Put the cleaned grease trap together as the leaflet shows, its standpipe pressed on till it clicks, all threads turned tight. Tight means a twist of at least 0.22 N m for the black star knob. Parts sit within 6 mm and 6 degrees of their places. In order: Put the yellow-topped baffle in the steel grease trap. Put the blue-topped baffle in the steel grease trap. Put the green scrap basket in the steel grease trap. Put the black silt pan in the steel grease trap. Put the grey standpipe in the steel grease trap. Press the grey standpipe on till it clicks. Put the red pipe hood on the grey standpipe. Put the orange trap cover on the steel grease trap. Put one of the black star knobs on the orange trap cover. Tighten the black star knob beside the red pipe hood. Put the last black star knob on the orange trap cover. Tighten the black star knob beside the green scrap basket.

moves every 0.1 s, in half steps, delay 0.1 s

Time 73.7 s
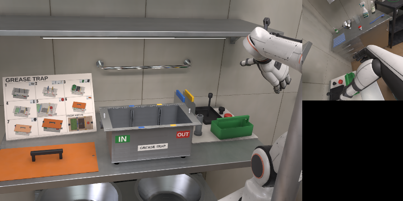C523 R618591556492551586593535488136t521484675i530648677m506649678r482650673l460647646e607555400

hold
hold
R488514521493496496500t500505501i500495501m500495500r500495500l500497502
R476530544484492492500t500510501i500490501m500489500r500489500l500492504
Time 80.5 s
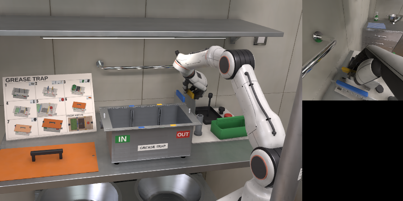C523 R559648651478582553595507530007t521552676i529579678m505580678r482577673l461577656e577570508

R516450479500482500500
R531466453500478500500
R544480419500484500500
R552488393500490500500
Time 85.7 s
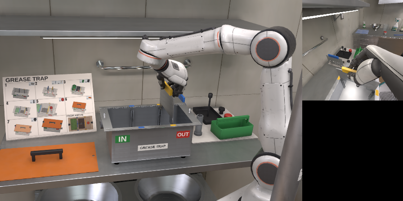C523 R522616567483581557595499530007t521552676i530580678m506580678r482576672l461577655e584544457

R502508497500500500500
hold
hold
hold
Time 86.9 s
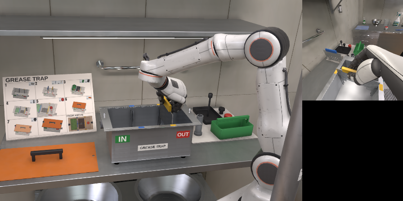C523 R522637566482580557596501529007t521552676i530580678m506580678r482576672l461577655e580545461

R504562498
R501552498
R501536498
R503522499
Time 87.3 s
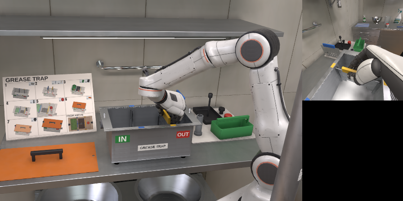C523 R522649566482580557596501529007t521552676i530580678m506580678r482576672l461577655e575547464

R503514499
R504510498
R502504497
hold
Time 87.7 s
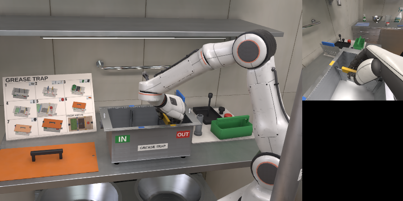C523 R523652566482580557596501529007t522552676i530580678m506580678r482576672l461577655e574547465

hold
hold
Rt499512496i499492497m500497498r501498499
R502498501t501500500i500499500m500499500r500499500
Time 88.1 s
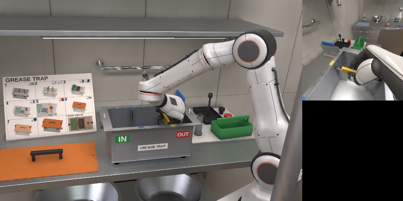C523 R523652566482580557596501529007t522552676i530580678m506580678r482576672l461577655e574547465

R502496501t500499500i500501500m500501500r500501500l500501500
Rt500499500i500502500m500502500r500502500l500502500
Rt500499500i500502500m500503500r500503500l500503500
Rt500498500i500503500m500503500r500503500l500504500
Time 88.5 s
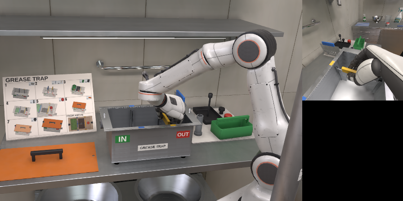C523 R522651566482581556596501529011t522550677i530582679m506582678r482578673l461578655e574547465

Rt500493500i500507500m500507500r500511500l499511500
Rt500494500i500506499l499512500
Rl500509500
Rl501505500
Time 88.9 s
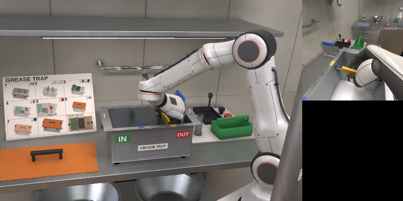C523 R522651566482581556596501529023t522544677i530589678m506589678r482589673l460590655e574547465

hold
hold
R503496499
R503486499
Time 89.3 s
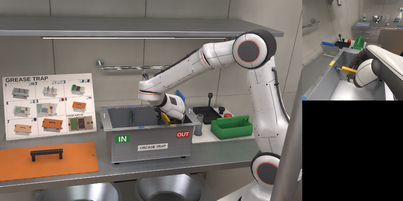C523 R522651566482581556596501529025t522544677i530589678m506589678r482590673l461593655e574547465

R503472499t500498500i500502500m500502500r500502500l500502500
R505454503
R510440514
R521440545501500498500
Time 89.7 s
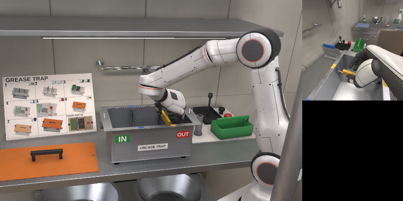C523 R523644567482581556596501529028t522542676i530591678m506591678r482592673l461595655e577546463

R532450579
R538468602502502497500
R540480613502504497500
R540490613502504497500
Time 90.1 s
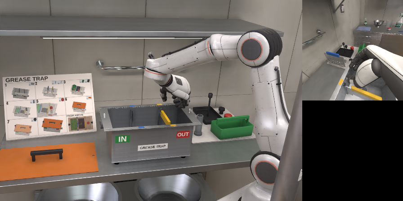C523 R530635588484581556596499528028t522542677i530591678m506591678r482592673l461595655e577547469

R540494616505504496500
R540502613508504496500
R538508612508504496500
R537514614508504496500
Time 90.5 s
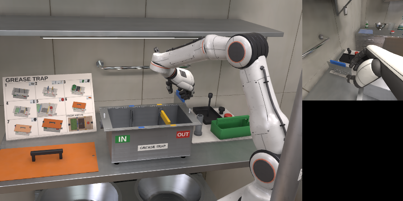C523 R538635609487580558596496526028t522542677i530591678m506591678r482592673l461595655e574552479

R537516614507504497500
R534518607504504498500
R530516595502504501500
R521516574496502507500
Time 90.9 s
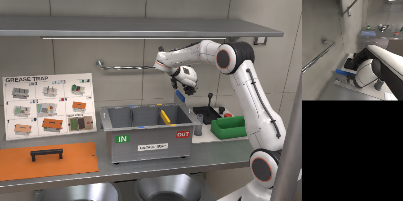C523 R546638634491580560597494523028t522542677i530591678m506591678r482592673l461595655e570562495

R513514552490498508500
R508508527494498506500
R503504507
hold
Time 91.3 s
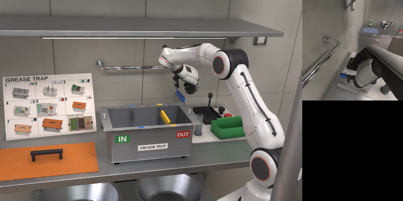C523 R548642643487583555597499523028t522542677i530591678m506591678r482592673l461595655e570570505

hold
hold
hold
hold
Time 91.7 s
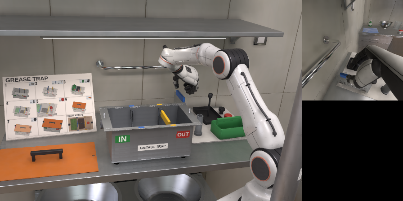C523 R548641643487582556597499523028t522542677i530591678m506591678r482592673l461595655e570570505

R499500497
hold
hold
hold
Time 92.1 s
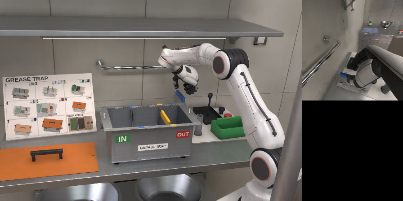C523 R548642643487582556597499523028t522542677i530591678m506591678r482592673l461595655e570570505

R499518504
R498536511
R498542513
R498532511501500498500t500503500i500498500m500497500r500497500l500497500
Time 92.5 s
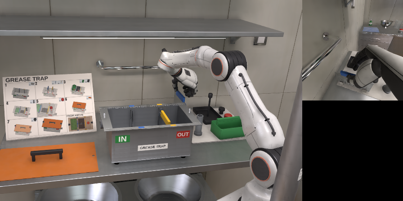C523 R547647645487582555597499523028t522542677i530591678m506591678r482592673l461595655e569572506

R498526506i500499500m500499500r500496500l500496500
R499524504t501510498i500496499m500497499
R499518504t500502500i500497500m500498500
R501512503t500505498i500497499m500498499r500496500l500496500
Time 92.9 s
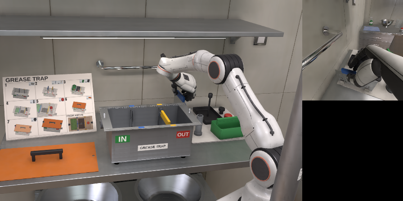C523 R547653647488582556597498523020t522548676i530589677m506589678r482588673l461591655e568576509

R500508500t499497501i500501501m500499501r500497500l500497500
Rt499501501i500497501m500496501r500494500l500494500
R501500498i500498501m500496501r500494500l500494500
R501498498t500503501i500494500m500494500r500494500l500494500
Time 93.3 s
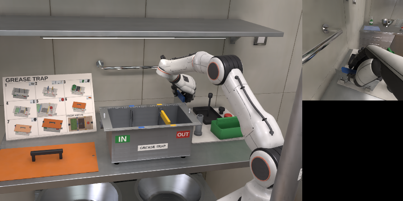C523 R547655647488582556597498523018t521547677i530587678m506586679r482583673l461586655e567577510

Rt500505500i500494499m500494499r500494500l500494500
Rt500506500i500494500m500494500r500494500l500494500
Rt500501500i500495500m500494500r500499499
Rt500500499i500495500m500500499
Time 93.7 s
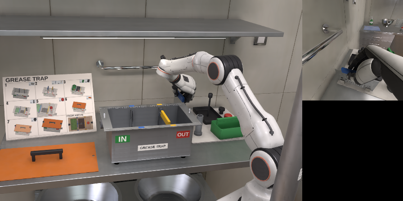C523 R547655647488582556597498523009t521549678i530580678m506580679r482578674l461578656e567577510

Rt501509498i500498499m500498499r501497499
Rt502521494i499495498m500496498r501498499l500499499
R501496498t503529491i499491496m500493497r501497499
R501482498t503529489i499488495m501492496r501495498l500498499
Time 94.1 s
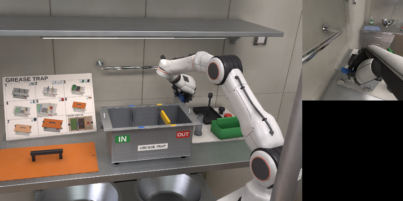C523 R547655647488582556597498524007t521551677i530579678m505579678r482578673l461578655e567577510

R501464498t503528490i499487495m501491496r500496498l501498499
R499444497
R496438492t502527490r500495498
R479452474499498502500r501496498l501499500
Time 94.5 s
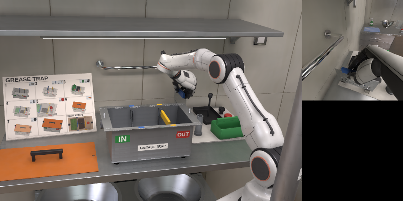C523 R547647647488582556597498524006t521552677i529579678m506579678r482578673l461578655e568575509

R465476452497492501500
R476498428498484499500
R494502412500480500500
R511502401500478500500
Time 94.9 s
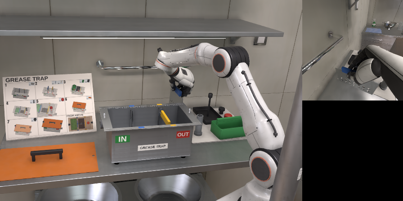C523 R541644636483582554595498532006t522552677i529580678m506578678r483577672l462577655e569567501

R521496394497476501500i500485494r500499500
R527488391497474501500
R534474391498474499500
R538464393497474498500
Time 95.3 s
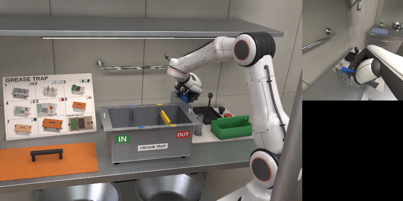C523 R546641610472582550586498551006t522552677i530580678m506578678r482577673l462577655e583548475

R539442398496476499500r500497499
R536420406496480499500
R528398425497486498500
R517382442
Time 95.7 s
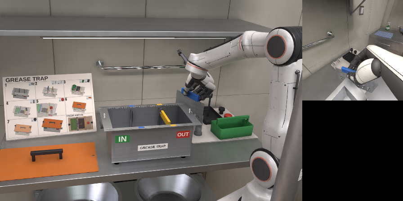C523 R552629592466583545578498562006t522552677i530579678m506578678r482577673l462577655e594542456

R505370453
R494370458496504499500
R474370456498516499500
R452400449497528498500i499492497m500497498r500498499
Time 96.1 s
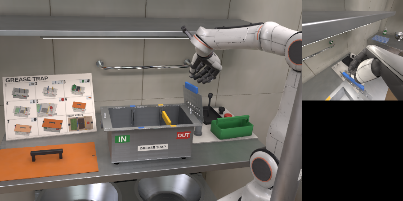C523 R552602581467583545579498561000t521561674i530575676m506573676r482575672l462577655e602542441

R417446462497534498500t500493503i500505502m500503502r500501501l499500500
R407490481496530499500t500498502i500500501m500500502r500499501
R437512497496516499500i500499501m500500502
Ri500496501r500499500
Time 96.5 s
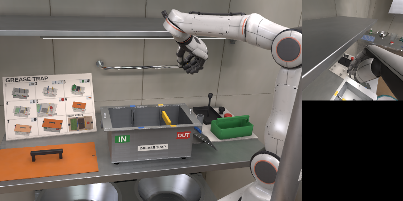C523 R536593575480585550591497542000t521558676i530576678m506574678r482574673l461576655e594542452

Rt501505498i499498499m500499499
Rt502515495i499493497m500496498
R503500499500500500500t503524491i499489495m500494497
Rt502516495i499492497m500496499
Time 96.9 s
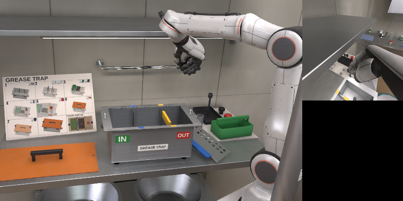C523 R536593575480585549591497542000t521561675i530575678m506573677r482574672l461577655e594542452

Rt501507498i499495498m500498499
Rt500499500i500499499m500500501
Rt501499500i500499500m500499500
Rm500499500
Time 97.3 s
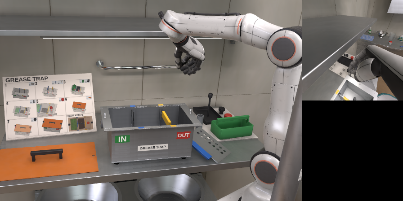C523 R536593575480585549591497542000t521561676i530576678m506573678r482574672l461577655e594542452

Rt500495501i500506502m500499498
Rt499475505i499522505m502488483r502491492l502497498
Rt498458505i497552503m503482456r504476467l510483484
Rt501446502i496558498m501487444r504478439l513474457
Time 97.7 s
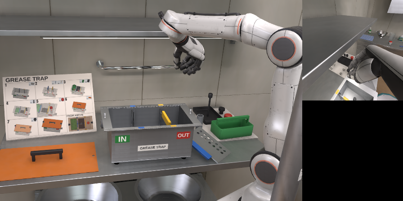C523 R536593575480585549591497542010t520546679i530591682m508564667r484568667l462574654e594542452

Rt502455497i496542495m501501449r502494437l506483441
Rt501465494i494525493m502506474r500505461l500497450
Rt500480495i495511496r499505486l499504477
Rm500502496l500501494
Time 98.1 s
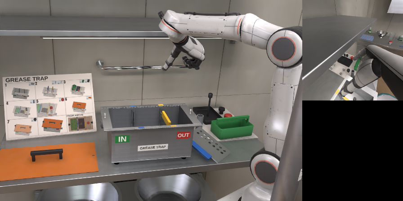C523 R536593575480585549591497542090t521491677i524644677m509560609r486555599l470554590e594542452

Rm500502497r500500498l500500497
Rl500500497
Rr500501498
Rl500501499
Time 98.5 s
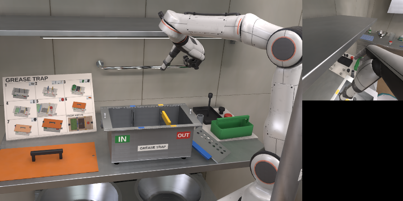C523 R536593575480585549591497542100t521484675i521648676m509562606r486555597l470554586e594542452

Rt500506502i500495502r500502497l500501499
R511508491t500508502i500490503m500500499l500501499
R523522479500502500500t500505501i500494502
R537538469496506499500t500503501i500496501
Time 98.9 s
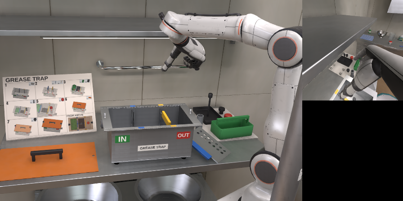C523 R537595574480585549591497542090t521491677i521641678m509562605r486557594l470555585e594542451

R546550463488510499500t500510502i500489502m500500497r500501497l500500497
R551556460483516501500t500519503i500480503m500500495r500500496l501500496
R552560458481520499500t500522503i500479503r500500496l501501496
R552560458478522500500t500491498i500511498m500499500r499500500l501500500
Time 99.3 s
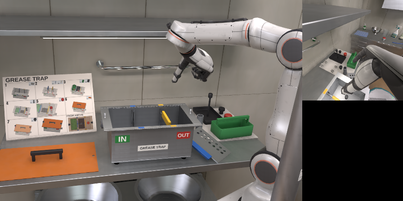C523 R547606565484589543594501534069t521504679i521626681m509562601r486557591l470556582e599542447

R553560461476524503500t500485497m500500505r499500503l500500503
R555562460472526506500l500500503
R553560463471528507500r500500503l500500502
R553560468472530510500
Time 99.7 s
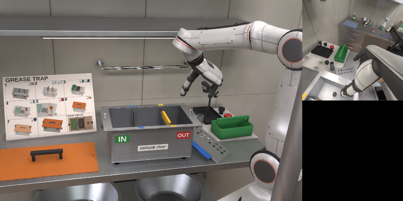C523 R559620556487594530598508515087t521493677i521640679m509562605r486557593l470556584e599542447

R553560475471530512500
R550556483469530513500
R547552491471530514500
R544550496472528517500
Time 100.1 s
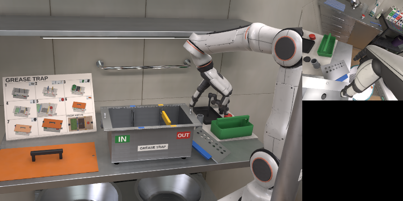C523 R570634550481598511597520486088t521493677i521641679m509562606r486557594l470556584e596542452

R542548499472528517500
R540550501472528520500
R537554503477528521500
R527562503476528522500
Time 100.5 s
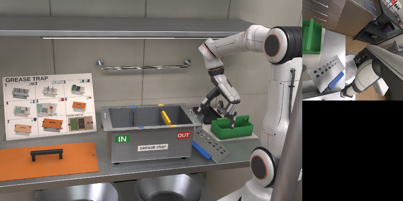C523 R578645549467594497588529462088t521493677i521641679m509562606r486557594l470556584e594543463

R513572506476528522500
R494578508479524520500
R478582507483522518500
R472570503488514511500
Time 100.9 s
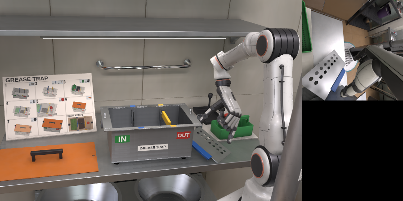C523 R576661550451587490573534441088t521493677i521641679m509562606r486557594l470556584e594548480

R473556501494506506500
R481532499
hold
hold
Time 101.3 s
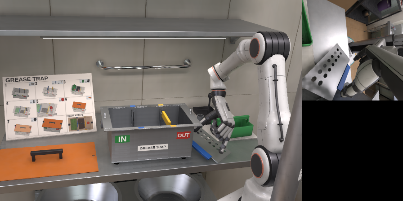C523 R572670550449585488571533437088t521493677i521641679m509562606r486557594l470556584e593551486

hold
hold
R500498500
hold
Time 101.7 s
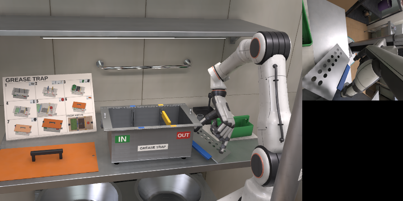C523 R572669550449585489571534438088t521493677i521641679m509562606r486557594l470556584e593551485

hold
R492512497
R482526495
R477532494
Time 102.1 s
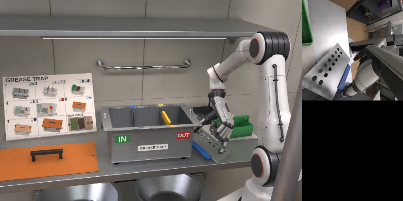C523 R571671550449585489571534438088t521493677i521641679m509562606r486557594l470556584e593551486

R477530494
R483522496
R489514498
R497506498
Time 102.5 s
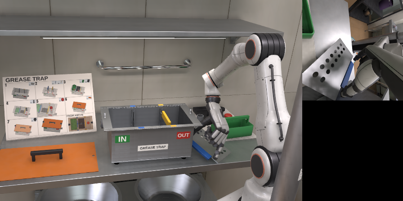C523 R566677550449585489571534438088t521493677i521641679m509562606r486557594l470556584e590553489

hold
hold
hold
R497502498501502498500
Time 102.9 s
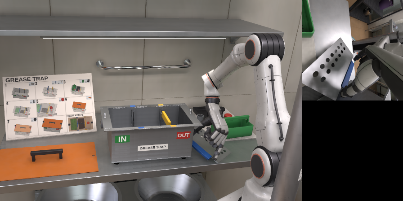C523 R566678550449585489571534438088t521493677i521641679m509562606r486557594l470556584e590553489

R495506497
R495510497
R495510497
R492510497t499499500
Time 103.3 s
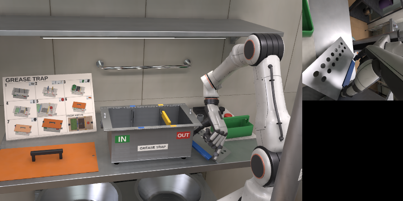C523 R565679550450586490570534437087t522493677i521641679m509562606r486557594l470556584e590553489

R501498498
R503494499
Rt499498499
hold
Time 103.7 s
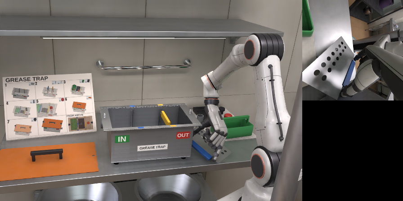C523 R565679550450586490570534437088t521492677i521641679m509562606r486557594l470556584e590553489

hold
hold
hold
R499498497t500502500i500498499
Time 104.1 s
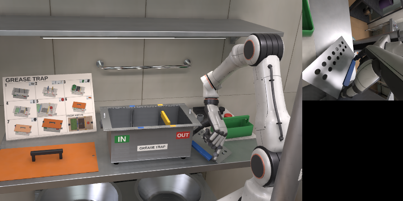C523 R565679550450586490570533437089t521492676i521641678m509562606r486557594l470556584e590553489

R501502496t500505501i500498501m500500499r500500499
R501506496498498499500t500512502i500491502m500500496r500501497l501500497
R502510494t500501500i500499500m500499500r500501500l501500500
R501508496m500500501r500500501l500500501
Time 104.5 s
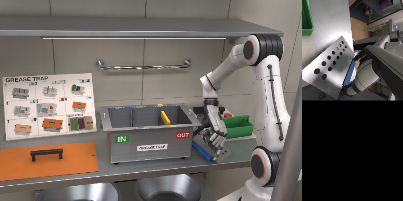C523 R565680549450586488571533438080t521498677i521637679m509562603r486557592l470556583e589553490

Rt500499499i500503499
Rt500504501i500497501m500500499r500500499l500500499
Rt500499500i500501499m500500501r500500501l501500500
Rt500497500m500500501r500500501
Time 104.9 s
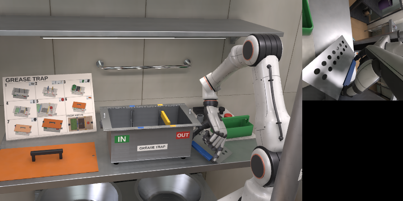C523 R565681549451586488571532438081t521497677i521638679m509562605r486557593l470556584e589554490

R498500499498500499500m500500501r500500501
R498502499498500496500t500499500i501500500
R500502500498500496500t500504500i500493500
R500500500
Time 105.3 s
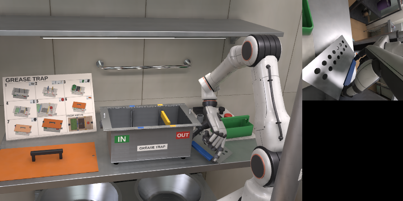C523 R565682549452587487572530437084t521495677i521638678m509562606r486557594l470556585e589554491

Rt500504500i500499501
Rt500504501i500494501r500500499
Rt500513502i501484502m500500496r500500496l500500497
Rt500521502i501475501m500499495l501500496
